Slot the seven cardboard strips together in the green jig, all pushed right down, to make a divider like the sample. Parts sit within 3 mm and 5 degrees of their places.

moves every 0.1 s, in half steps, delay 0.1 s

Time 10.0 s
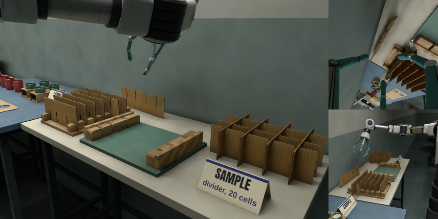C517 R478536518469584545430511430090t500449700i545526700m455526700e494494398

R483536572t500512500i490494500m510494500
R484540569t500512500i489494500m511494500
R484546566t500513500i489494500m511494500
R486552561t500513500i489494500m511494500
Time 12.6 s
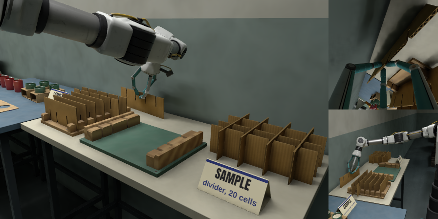C517 R473573540469584546430513430007t500491700i509506700m491505700e477509420

Ri495496500m500499500
Rt500500499i495496499
Rt500506498i495496498m505497498
R497494499t500515494i485490492m517490492
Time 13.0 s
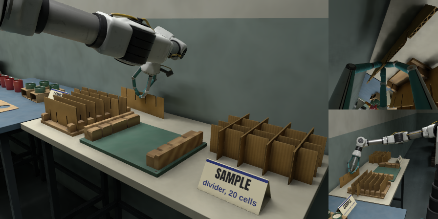C517 R473573540469584546430513430005t500489700i506504700m492504700e477509420

R497478499t500523491i476485486m526485487
R497454499t500525489i472483484m527483485
R497418499
R496388498t500523490i474482485m527483485
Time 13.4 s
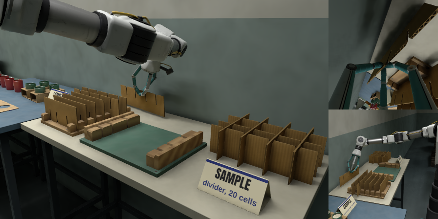C517 R473570541469584545430513430000t500493699i503504699m496504698e477508420

R499364487i474483485
R503358470498498501500
R511382434498498504500
R520414399497496507500
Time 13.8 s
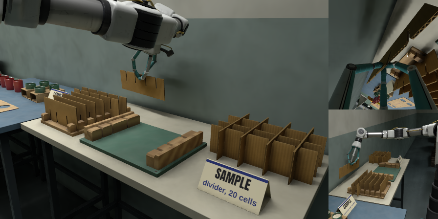C517 R474551538469584545430513430000t500493699i503504699m496504698e481499418

R527450368497494507500
R531472352498494508500
R531486345498492508500
R530492343496492509500
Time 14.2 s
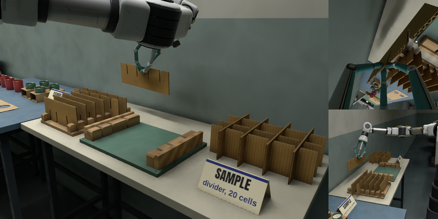C517 R478542519466583544431510428000t500493699i503504699m496504698e492497402

R530494343495492508500
R528496344495492508500
R529494346495494508500
R528496344496494509500
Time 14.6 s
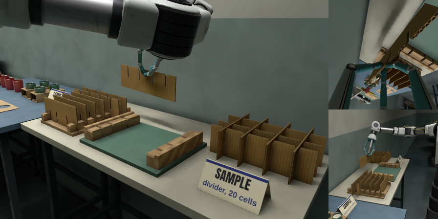C517 R482542495461582542433506426000t500493699i503504699m496504698e499499381

R531498345496494509500
R529508348498492508500
R524536372497494507500
R519564401
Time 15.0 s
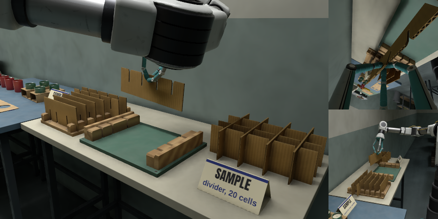C517 R487542471456581539435502424000t500493699i503504699m496504698e501501360

R509576438498496504500
R503568467
R497544488
R498524497
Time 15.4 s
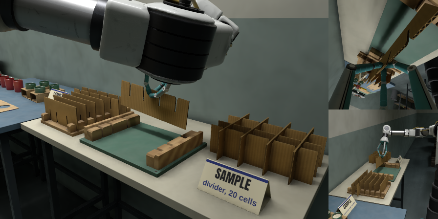C517 R489553461454580538437501422000t500493699i503504699m496504698e500504348

hold
hold
hold
hold
R498504501502500496500
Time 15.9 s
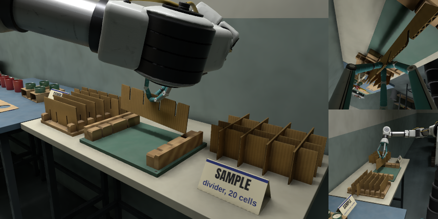C517 R489555461454580538437500422000t500493699i503504699m496504698e500505348

R497510502504500495500
R497516502506498494500
R496518500
R497522499
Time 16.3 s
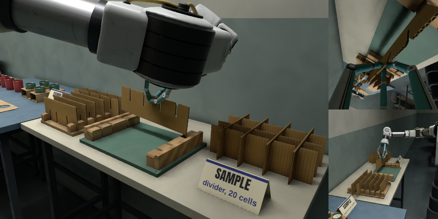C517 R489557462455580539437503422000t500493699i503504699m496504698e499505347

R497526499
R499522498499500498500
R501516497
R499512498497502495500
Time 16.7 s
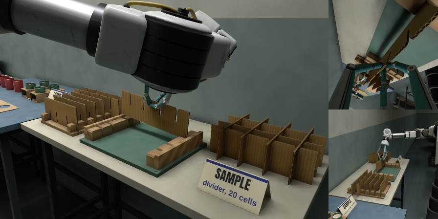C517 R489560461456580539438504422000t500493699i503504699m496504698e499507347

R497512499497502495500
R494516501494500494500
R493520504494500494500
R493528504494500494500
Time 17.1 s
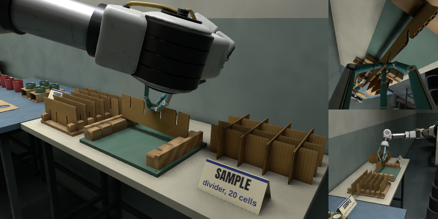C517 R490563461458582538437504422000t500493699i503504699m496504698e499507347

R493532504
R492534502497500495500
R492532502
hold
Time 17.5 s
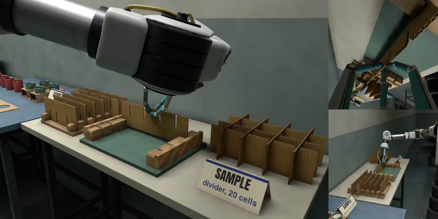C517 R489568462459584536438503422000t500493699i503504699m496504698e499508349

R496512500
hold
hold
R497500499t500517493i480487489m521487489
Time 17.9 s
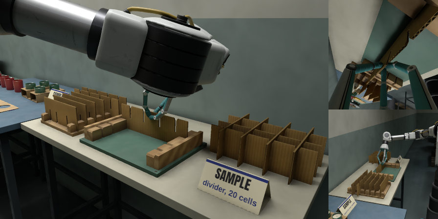C517 R489571462460585536438504422000t500493699i503504699m496504698e499509349

R494498499t500506498i493495497m507495497
Rt500499500i501500500m499500500
R494496499t500499500i501501500m499501500
R494496499t500499500i501501500m499501500
R496490498t500499500i502501500m498501500
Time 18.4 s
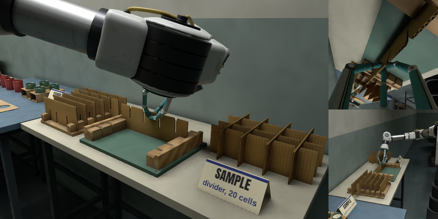C517 R488571462460585536438504422004t500490699i505505699m494505699e499509349

R496476498t500495500i506503500m495502500
R496456500t500490500i509504500m492504500
R487428513t500492500i508503500m493503500
R473412528t500497500i505501500m495502500
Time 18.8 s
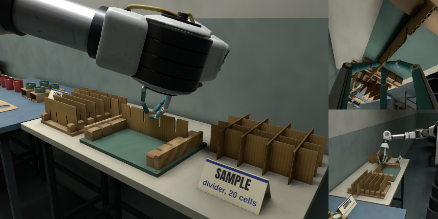C517 R488568462460585536438504422015t500485699i511508699m489507699e499508348

R449420558e510476555
R425444584497500499500e507486580
R410470602e503496599
R403486614
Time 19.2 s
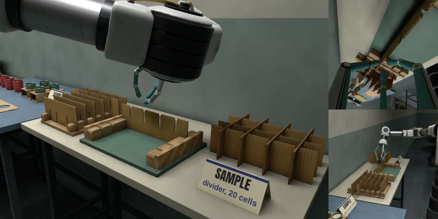C517 R481556470460585535438503422023t500482699i515509699m485509699e500505355

R400492616497502499500
R400494616
R398494617497502499500
R400496616
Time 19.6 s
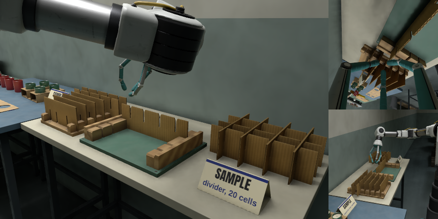C517 R467555488461585534437502422023t500482699i515509699m485509699e499505373

R397496615
R400496616497500499500
R397498615
R400500616
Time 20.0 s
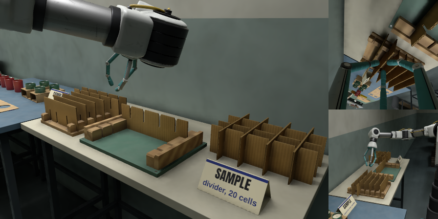C517 R452555506461586533437501422023t500482699i515509699m485509699e494505392

R403508609
R411516600499502498500
R431524575
R454528552
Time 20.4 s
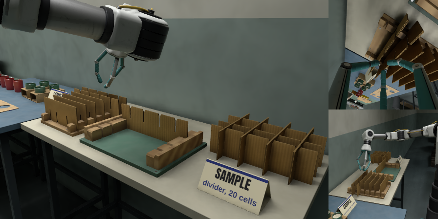C517 R438557522461586532437500422023t500482699i515509699m485509699e485505411

R475522527
hold
hold
hold
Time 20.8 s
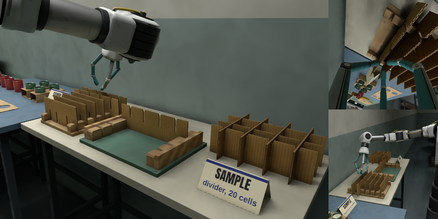C517 R434560527461587532437500423023t500482699i515509699m485509699e480506417

hold
R496512498
R496526498501500502500
R496542498
R496550498t500502500i498499500m501499500
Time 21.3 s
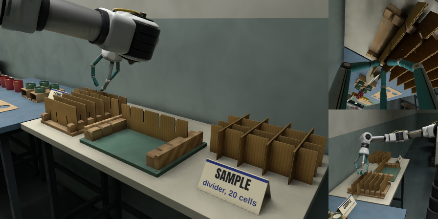C517 R433562527461586532437500423023t500482699i515509699m485509699e480506417

R497544499t500504500i496498500m503498500
R497532499
R498520501t500504500i496497500m503498500
Rt500504500i496497500m503498500
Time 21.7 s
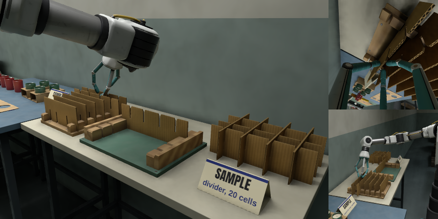C517 R433569527461586532437500423017t500485699i512507699m487508699e479510416

Rt500504500
R498500501t500504500i496498500m503498500
Rt500504500i496498500m503498500
Rt500499500i500499500
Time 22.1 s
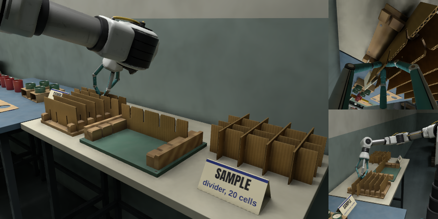C517 R434570527460586532437500423009t500489699i509505699m490506699e479511416

Ri501500500m503498500
Rm504498500
R497494499m503498500
R497480499m504498500
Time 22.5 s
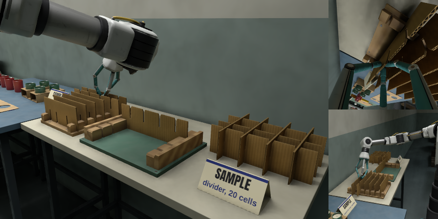C517 R434570527461586532437500423007t500489699i508505700m493504699e479511416

R497458499m504497500
R496424500t500508497i489494495m509494495
R498394497t500517493i479487490m518489490
R505374485t500523490i472484485m525484485
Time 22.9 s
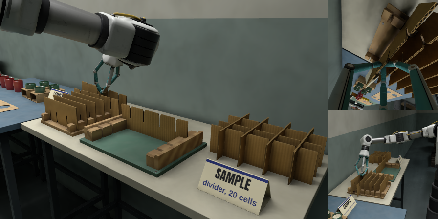C517 R434566527460586532437500423003t500489699i507504699m497503699e480509416

R517370466
R535394434t500520492m525485486
R551426403501500502500t500520492
R565460380
